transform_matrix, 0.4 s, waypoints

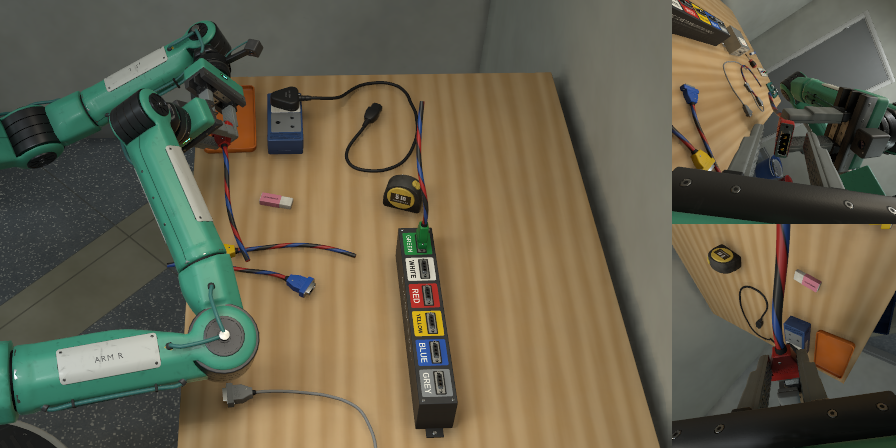R 670 -65 219, 72 11 -68, -66 38 -64, 27. L 688 -42 215, -45 -89 -6, -59 24 77, 44. Camera 27 -1163 1429, 42 51 -75, 79 -62 2
right matrix: -0.193 -0.664 0.723 0.670 -0.917 0.384 0.107 -0.065 -0.348 -0.642 -0.683 0.219; gripper: 0.027
left matrix: 0.672 -0.587 -0.452 0.688 -0.385 0.244 -0.890 -0.042 0.633 0.772 -0.062 0.215; gripper: 0.044

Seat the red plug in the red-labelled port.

right matrix: -0.194 -0.664 0.722 0.670 -0.918 0.383 0.106 -0.065 -0.347 -0.642 -0.683 0.219; gripper: 0.000
left matrix: 0.676 -0.592 -0.439 0.687 -0.375 0.237 -0.896 -0.043 0.634 0.771 -0.062 0.215; gripper: 0.004
